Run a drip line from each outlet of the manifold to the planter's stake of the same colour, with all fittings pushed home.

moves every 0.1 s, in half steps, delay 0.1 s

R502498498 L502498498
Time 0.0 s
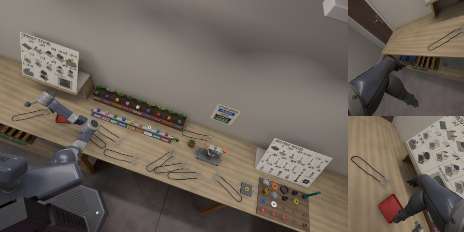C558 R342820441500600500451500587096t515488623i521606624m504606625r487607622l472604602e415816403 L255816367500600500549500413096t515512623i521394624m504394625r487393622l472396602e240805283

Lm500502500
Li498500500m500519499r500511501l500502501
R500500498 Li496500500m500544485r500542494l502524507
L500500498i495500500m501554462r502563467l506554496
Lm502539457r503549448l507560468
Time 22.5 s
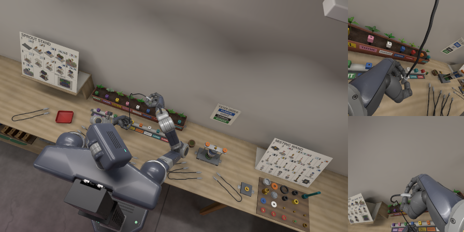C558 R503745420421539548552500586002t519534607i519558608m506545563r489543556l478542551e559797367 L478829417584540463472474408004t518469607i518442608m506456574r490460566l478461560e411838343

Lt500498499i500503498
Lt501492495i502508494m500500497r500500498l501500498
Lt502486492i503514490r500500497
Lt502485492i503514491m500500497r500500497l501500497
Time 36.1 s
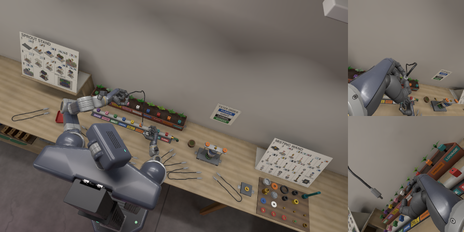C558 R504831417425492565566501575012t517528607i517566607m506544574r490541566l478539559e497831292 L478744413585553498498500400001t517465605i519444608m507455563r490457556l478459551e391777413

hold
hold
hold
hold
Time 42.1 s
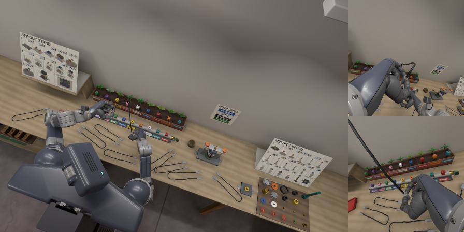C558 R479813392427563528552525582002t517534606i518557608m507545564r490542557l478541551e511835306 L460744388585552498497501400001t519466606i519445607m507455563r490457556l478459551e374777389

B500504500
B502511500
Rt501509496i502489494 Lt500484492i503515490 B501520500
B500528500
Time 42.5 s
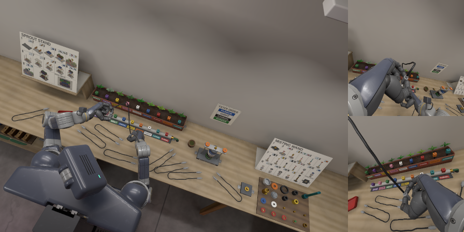C558 R478814393427562527552526581002t518534606i519557608m507545563r490543556l478542551e507835307 L460745390585553497497500400001t518466606i519445607m507455563r490457556l478459551e370777391

Ri501489493 B499536500
Rt502510495 B499543500
Ri500488492 B500549500
B500554500
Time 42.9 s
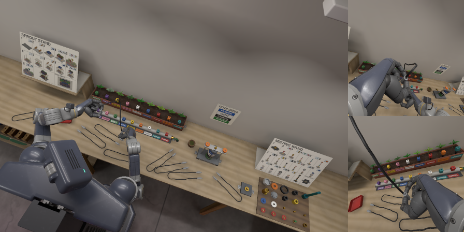C558 R463813396427563528552525582002t517534606i521557608m507545563r490543556l478542551e495835311 L445744392585553497497500400001t516466606i519445607m507455563r490457556l478459551e357777394

Rt501511495 B500558500
B500562500
B500565500
B500566499
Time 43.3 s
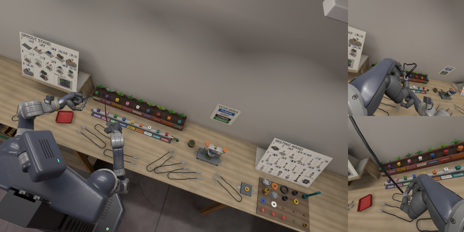C558 R439813404427563528552525581002t518534606i518557608m507545563r490543556l478542551e470835318 L420745401585553497497500400001t516466606i519445607m507455563r490457556l478459551e333777402

B500566500
B500566500
Lt503485491 B500565500
B500562500
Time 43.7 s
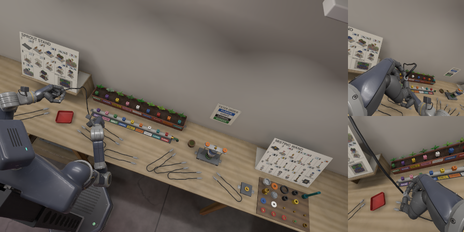C558 R410813413427563528552525581002t518534606i518557608m507545563r490543556l478542551e442835327 L392744409585553497497500400001t516466606i519445607m507455563r490457556l478459551e305777411

B500558500
B500554500
B500549500
B500542500
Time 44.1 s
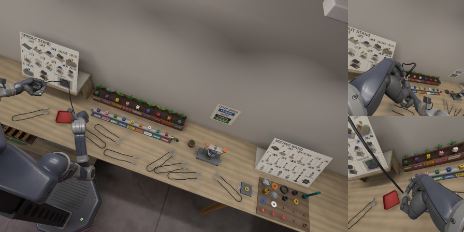C558 R385813421427563528553525581002t518534606i519557608m507545563r490543556l478542551e417835334 L366744417585552497496500400001t517466606i519444607m507455563r490457556l478459551e280777418

B500535500
B500528500
B500520499
B500512500
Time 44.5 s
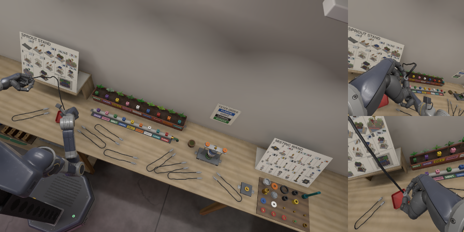C558 R370813425427563528553525581002t518534606i519557608m507545563r490543556l478542551e401835339 L351744422585552497496500400001t517466606i519444607m507455563r490457556l478459551e264777423

hold
hold
R504500499 L505500497 B500500500
R507500505502504500500 L508512501500502498500
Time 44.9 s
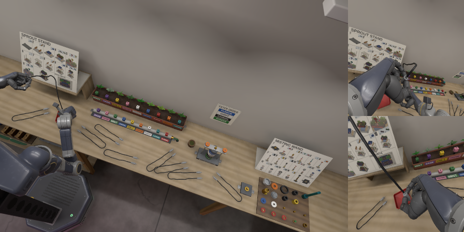C558 R367813426427563528553525581002t518534606i519557608m507545563r490543556l478542551e398835340 L348744423585553497496500400001t517466606i519444607m507455563r490457556l478459551e261777424

R510502514504508499500 L513528508501506496500
R520504526509514497500 L530552515503508494500
R532504536513518498500 L547574521503510492500
R543502546514520500500 L557586522503512492500e510606453
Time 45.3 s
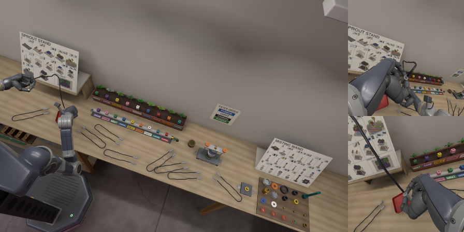C558 R370814430430562534558522579002t518534606i519557608m507545563r490543556l478542551e398835339 L352751425586551494493501400001t517466606i519444607m507455563r490457556l478459551e262786422

R547502553514522500500 L557590520505510493500e510598445
R549498557514522498500 L558590518503508494500e514588444
R548496559513522498500t501512494i503486491 L558588518503506494500e520576445
R550496562513522498500t501514493i503485489 L557586522e522564447
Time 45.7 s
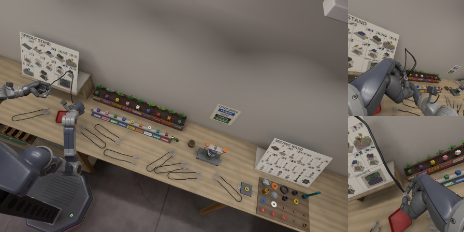C558 R382814444438558553571513569002t518534606i519557608m507545563r490543556l478542551e399835341 L366773430588546488484504401001t517466606i519444607m507455563r490457556l478459551e266812408

R552496562513520498500t502516492i504483488 L557586524501502496500e522552453
R552496560513518498500 L559586525501500496500e523542459
R550498560513516498500 L560586527
R551498558513516498500 L562586531500496498500
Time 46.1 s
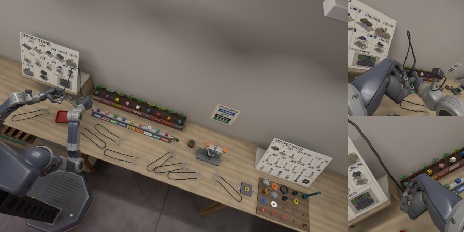C558 R392814457446554564579507561002t518534606i518557608m507545563r490543556l478542551e401833346 L378790435589544487483505402001t517466606i519445607m507455563r490457556l478459551e270820400

R551502556510516500500 L563588533498494498500
R551506554510514500500 L563586535498492500500t503485492
R553510554511514498500 L558582541498488502500e540504501
R552516550511514498500 L555578542496486501500
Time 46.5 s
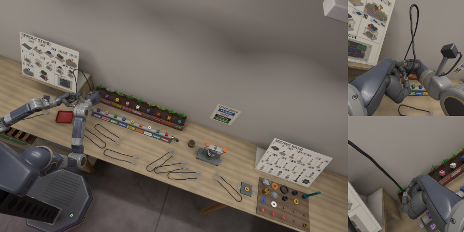C558 R406814472455548575586501551002t518534606i518557608m507545563r490543556l478542551e403830353 L394811443590543490487504401001t518466606i519445607m507455563r490457556l478459551e279825396

R553522546509512497500 L553576546496484501500
R550534541509510497500 L551576546493480503500
R544542536509510497500 L547574545493478505500
R536550527507508497500 L541572542493476505500
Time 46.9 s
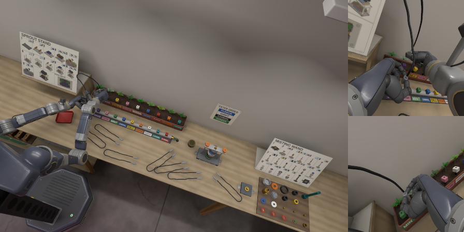C558 R416819482462544581590497544002t518534606i518557608m507545563r490543556l478542551e404828356 L404827452589545498497501400001t518466606i519445607m507455563r490457556l478459551e288826396

R527550519505506497500 L532570538493476505500e559490500
R516544511 L521562528493482503500e544490502
R508534503502502500500 L511550520496488501500e531494499
R502522500 L504534511
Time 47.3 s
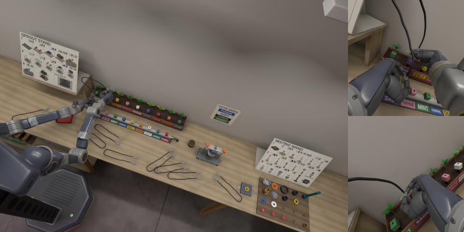C558 R423831487466542584591494540002t518534606i518557608m507545563r490543556l478542551e403828357 L412845461587548509513496401001t518466606i519445607m507455563r490457556l478459551e302824395

R500512498 L501518504
hold
R498500498 L498500500
hold
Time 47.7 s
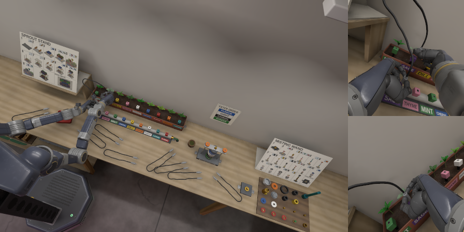C558 R424834488466541585592494540002t518534606i518557608m507545563r490543556l478542551e403828357 L413848462587548510514495401001t518466606i519445607m507455563r490457556l478459551e303824394

hold
hold
hold
R498496498
L496496499
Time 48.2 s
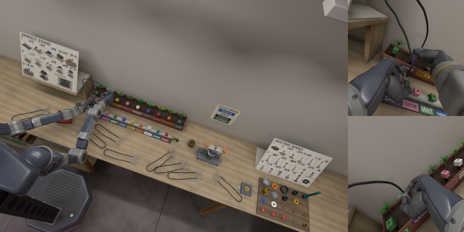C558 R423834488466541585592494540002t518534606i518557608m507545563r490543556l478542551e403828357 L413848462587548510514495401001t518466606i519445607m507455563r490457556l478459551e303824394

R498496500
Rt501515492
hold
hold
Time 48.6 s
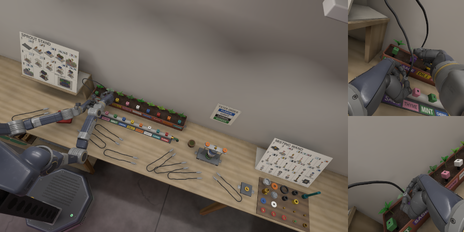C558 R423834488466541585592494540002t518534606i518557608m507545563r490543556l478542551e403828357 L413848462587548510514495401001t518466606i519445607m507455563r490457556l478459551e302824394

hold
hold
R496504497504500499500 L496504499503500509500
R496510497507500497500 L496508501503500515500
R496512497504500499500 L498508500502500511500
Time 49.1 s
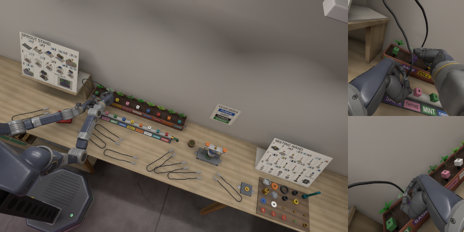C558 R423835488466540585592493540002t518534606i518557608m507545563r490543556l478542551e403828357 L412849462585552511515497401001t518466606i519445607m507455563r490457556l478459551e303824395

R496510497 L498510498
R498516498502500498500 L498514498502502500500
R498522498 L498520498504502501500
R498528498502502498500 L498522498504500503500t503484491i503515491
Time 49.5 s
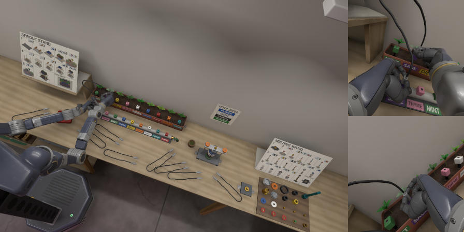C558 R423837488467538586591491539002t519534606i519556608m507545563r490543556l478542551e401829357 L412852462583554511514499401001t518466606i519445607m507455563r490457556l478459551e303824395

R498536498502502498500 L498530498503498505500
R498542498502500498500 L498538498
R499550496500500498500 L499540496501500504500
R499548496t499515492i503484490 L496536497t500486493
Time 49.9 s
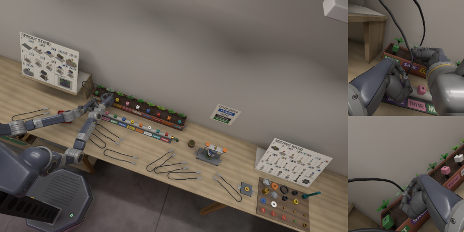C558 R423840488468534588591487539001t521534605i519557608m507545563r490543556l478542551e396829358 L413855462582555513513503401000t522460603i519448606m507455563r490457556l478459551e306823394

L490524498t498489495i503513493
Lt498489494i503513492
Lt499488493
Lt499487492i503514490
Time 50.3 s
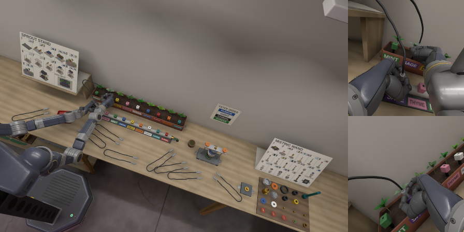C558 R423841488468534588591487538001t522535605i520557608m507545563r490543556l478542551e396829358 L414856462582556513513503401000t521459604i519449606m507455563r490457556l478459551e306823394

hold
L492512499t498490494i502511493m500500501r500500501
L498504500500500500500t497500500i500500498m500501505r500500503l501501503
L498498500t496510501i498488500m500501506r500502507l501503505
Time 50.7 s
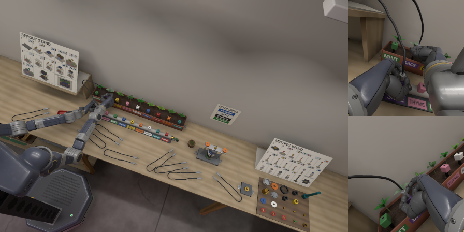C558 R423841488468534588591487538001t522535605i520557608m507545563r490543556l478542551e396829358 L414856462582556513513504401000t521459605i520449607m507456564r490457557l479459552e306823394

L498496500t497513503i498485501m499501510r500502508l500501505
L498496502t498513503i498486500m499500509l500501503
L500494502t499506501m500499507r500501503l500500502
Li500499500m500499504l500500502
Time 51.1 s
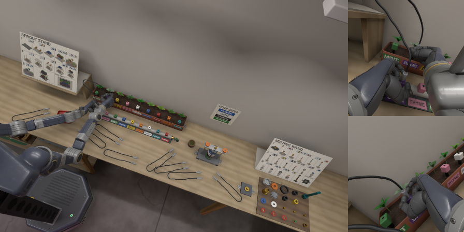C558 R423841488468534588591487538001t522535605i520557608m507545563r490543556l478542551e396829358 L413856462582556513514503401013t517473607i517432607m506457574r490460565l479461557e306824394

Lt500499499
Lm500500502l500500502
hold
hold
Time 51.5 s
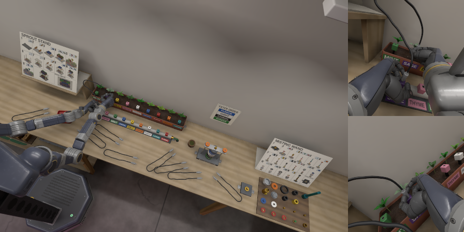C558 R423841488468534588591487538001t522535605i520557608m507545563r490543556l478542551e396829358 L413855462582556513514503401012t517472606i518434607m506456576r490460566l478461559e306824394

L500486500498500500500m500500501
L498472500494500497500
R497528493 L496466501494498497500m500500499e489494514
L495468503494498499500
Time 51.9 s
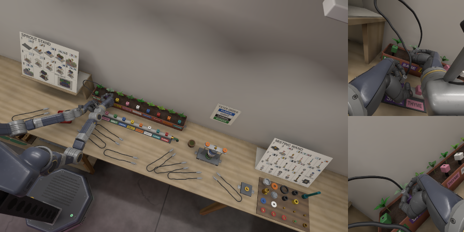C558 R423841488468534588591487538001t522535605i520557608m507545563r490543556l478542551e396829358 L413851462583555512514501401011t517472606i518434607m506457576r490460566l478461560e305823394

L498480502496500499500m500500498
hold
hold
Lt500496500i500504500
Lt500495500i500505500
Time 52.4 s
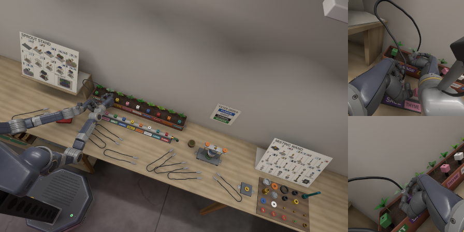C558 R423841488468534588591487538001t522535605i520557608m507545563r490543556l478542551e396829358 L413848462583555511514499401011t517472606i518434607m506457574r490460566l478461560e304822397

Li500505500
Li501505500
Lt500499500i501505500
Lt500499500i501505500
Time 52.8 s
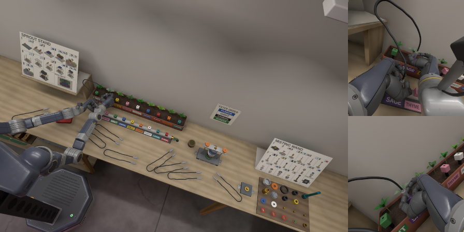C558 R423841488468534588591487538001t522535605i520557608m507545563r490543556l478542551e396829358 L413848462583555511514499401004t517467606i518439608m506457574r490460566l478461560e304822397

Lt500498500i500505500
Lt500497500i500505500
Lt500497500i500505500
Lt500497500
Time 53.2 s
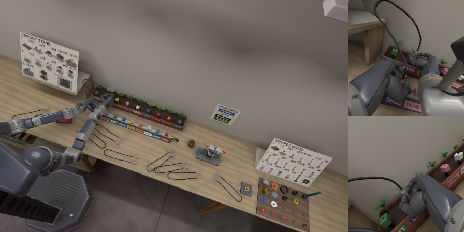C558 R423841488468534588591487538001t522535605i520557608m507545563r490543556l478542551e396829358 L413848462583555511514499401000t517465607i519446608m506457574r490460566l478461560e304822396

Lt500497500
Lt500496500
Lt500495500
Lt500500499
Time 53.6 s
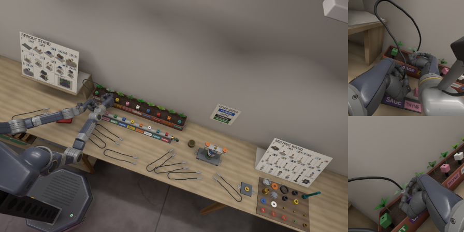C558 R423841488468534588591487538001t522535605i520557608m507545563r490543556l478542551e396829358 L413848462583555511514499401000t517460607i519448608m506457574r490460566l478461560e304822396

Lt501498498i501503498m500500499r500500499l501500499
Lm500500497r500500498l501500497
Lm500500497r500500497
Lt500498499m500500497r500500497l500500498
Lm500500497r500499498l500499498
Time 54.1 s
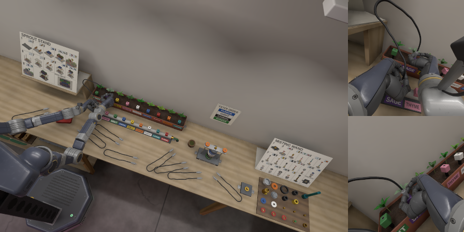C558 R423841488468534588591487538001t522535605i520557608m507545563r490543556l478542551e396829358 L413848462583555511514499401000t518460606i520449608m506457571r490460564l479461557e304822396

L500502502r500499498
hold
L500500502
hold
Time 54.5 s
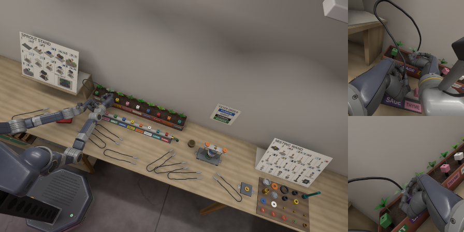C558 R423841488468534588591487538001t522535605i520557608m507545563r490543556l478542551e396829358 L413848463583555511514499401000t518460606i520449608m506457569r490459561l479460555e304822397

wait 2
L500500500t500499499i500501499
L502500500t500504501i499495500m500500502r500500502l500500502
Lt500510500i498488500m500500505r500500504l500501503
L500498500t500511501i498486500m500500502r500500505l500501504
L500500500t500508501m500500502r499500502
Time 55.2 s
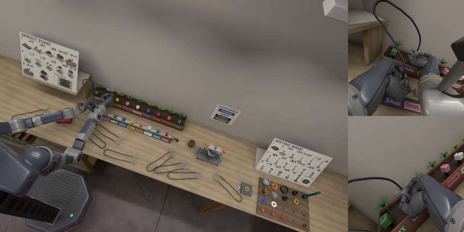C558 R423841488468534588591487538001t522535605i520557608m507545563r490543556l478542551e396829358 L413848463583555511514499401000t518465607i519443608m506457571r491459563l479460557e304822397

Lt500503500m500500502r499500501
L500502500
hold
Lm500499501
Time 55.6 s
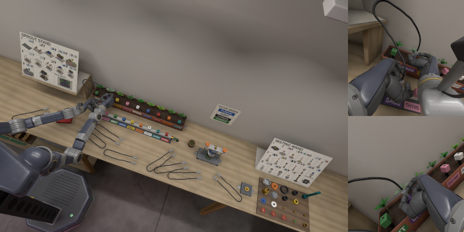C558 R423841488468534588591487538001t522535605i520557608m507545563r490543556l478542551e396829358 L413848463583555511514499401011t518472607i517434608m507457574r490460566l478461560e304822397

hold
L498500500500500498500
L490502498502500488500m499500501
L484506499503500482500
L488504500502500486500
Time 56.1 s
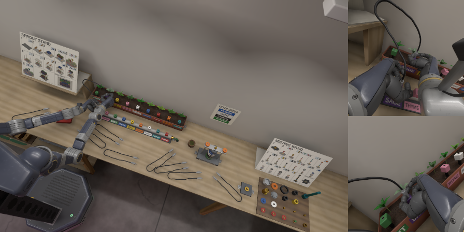C558 R423841488468534588591487538001t522535605i520557608m507545563r490543556l478542551e396829358 L413848463585552512514499401012t518472607i517434608m506456575r490460566l478461560e303823395

hold
Lm500500499
Lt500496500i500504500
Lt500495500i500505500
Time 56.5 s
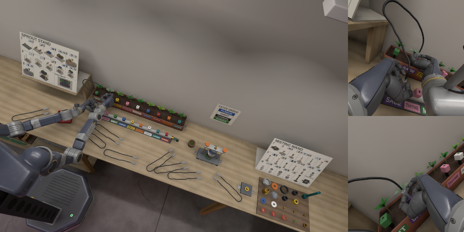C558 R423841488468534588591487538001t522535605i520557608m507545563r490543556l478542551e396829358 L411848463588546512514499401012t518472607i517434608m506456574r490460566l478461560e302825393

L498500500
Li501505500
Lt500499500i501505500
Lt500498500i501505500
